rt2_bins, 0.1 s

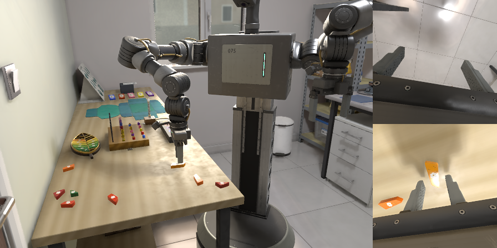R 473 -165 38, 0 0 -100, -81 -58 0, 40. L 384 329 237, 0 0 -100, -66 75 0, 110. Base. Camera 1340 286 515, -85 -41 -33, -42 91 -3

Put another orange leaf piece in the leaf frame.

0 129 128 126 128 128 128 162 128 128 128 128 128 128 0 128 128 128
